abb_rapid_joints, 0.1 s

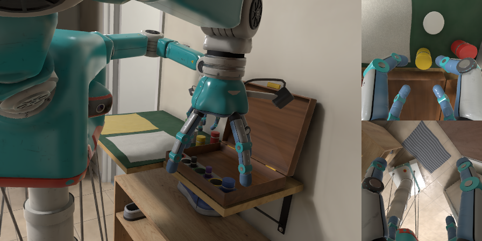R joints 122 91 -107 126 -65 82 25, 342 -331 240, -1 -1 -100, -90 -43 1, 126, tips 0 -73 123, 72 0 123, 0 72 123, -72 0 123. L joints 79 67 -80 104 -86 80 123, 458 293 95, -1 0 -100, 33 94 0, 60, tips 0 37 123, 37 0 123, 0 -37 123, -36 0 123. Torso joints 481. Base. Camera 226 -760 427, 14 95 -29, 99 -12 8
T_ROB_R: MoveAbsJ [121.8,91.3,-107.3,125.9,-65.2,82.4,25.4], vmax, fine, tool0;
T_ROB_R: g_MoveTo 126.1;
T_ROB_R: Set_thumb [0.0,-72.6,123.2];
T_ROB_R: Set_index [72.4,0.0,123.3];
T_ROB_R: Set_middle [0.0,72.4,123.3];
T_ROB_R: Set_ring [-72.4,0.0,123.3];
T_ROB_L: MoveAbsJ [79.1,67.1,-79.6,103.5,-86.0,79.8,123.1], vmax, fine, tool0;
T_ROB_L: g_MoveTo 59.9;
T_ROB_L: Set_thumb [0.0,36.8,122.8];
T_ROB_L: Set_index [36.7,0.0,123.4];
T_ROB_L: Set_middle [0.0,-36.6,122.8];
T_ROB_L: Set_ring [-36.3,0.0,123.1];
Set_torso [480.9];
Set_base [0.0,0.0,0.0];

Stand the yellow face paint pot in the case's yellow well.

T_ROB_R: MoveAbsJ [121.8,91.3,-107.3,126.0,-65.2,82.4,25.5], vmax, fine, tool0;
T_ROB_L: MoveAbsJ [77.4,67.1,-80.3,103.2,-87.4,78.4,122.5], vmax, fine, tool0;
T_ROB_L: Set_thumb [0.0,36.0,122.7];
T_ROB_L: Set_index [36.3,0.0,123.3];
T_ROB_L: Set_middle [0.0,-36.9,122.8];
T_ROB_L: Set_ring [-36.4,0.0,123.0];
